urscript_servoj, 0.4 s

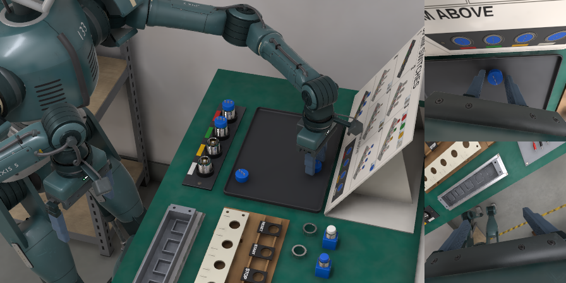R joints 107 59 -84 116 108 -104 60, 379 -243 240, 0 0 -100, 0 -100 0, 110. L joints 72 37 -73 67 74 -90 29, 575 279 27, 1 0 -100, 2 -100 0, 41. Torso joints 389. Base. Camera 1076 -783 1195, -44 58 -68, 82 57 -4
servoj([1.8732, 1.0295, -1.4701, 2.0304, 1.8781, -1.8184, 1.0479]) # right
rq_move(0) # right
servoj([1.2568, 0.6469, -1.2663, 1.1685, 1.2917, -1.5657, 0.4985]) # left
rq_move(159) # left
set_torso([0.389])
set_base([0.000, 0.000, 0.0000])

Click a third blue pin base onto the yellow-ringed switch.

servoj([1.2525, 0.6465, -1.2666, 1.1672, 1.2896, -1.5612, 0.4976]) # left
rq_move(215) # left
